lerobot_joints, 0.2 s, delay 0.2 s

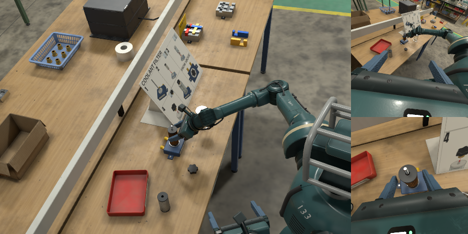R joints 30 74 -38 105 -141 53 52, 541 -459 108, 71 -19 -68, -25 -97 1, 66. L joints 68 39 -13 133 -78 85 16, 318 82 435, 28 -85 -44, -96 -29 -3, 110. Torso joints 423. Base. Camera 355 577 1390, 11 -66 -75, -99 -6 -9
{"right_j1.pos": 29.7, "right_j2.pos": 74.0, "right_j3.pos": -37.8, "right_j4.pos": 104.7, "right_j5.pos": -141.1, "right_j6.pos": 52.7, "right_j7.pos": 52.0, "right_grip.pos": 60, "left_j1.pos": 67.6, "left_j2.pos": 39.1, "left_j3.pos": -13.0, "left_j4.pos": 133.5, "left_j5.pos": -77.7, "left_j6.pos": 85.2, "left_j7.pos": 15.5, "left_grip.pos": 100, "t1.pos": 423.3, "forward.pos": 0.0, "left.pos": 0.0, "turn_left.pos": 0.0}

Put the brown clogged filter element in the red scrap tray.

{"right_j1.pos": 31.8, "right_j2.pos": 69.7, "right_j3.pos": -40.5, "right_j4.pos": 98.6, "right_j5.pos": -143.0, "right_j6.pos": 49.9, "right_j7.pos": 50.0, "right_grip.pos": 60, "left_j1.pos": 67.5, "left_j2.pos": 39.1, "left_j3.pos": -12.9, "left_j4.pos": 133.5, "left_j5.pos": -77.7, "left_j6.pos": 85.2, "left_j7.pos": 15.5, "left_grip.pos": 100, "t1.pos": 423.7, "forward.pos": 0.0, "left.pos": 0.0, "turn_left.pos": 0.0}
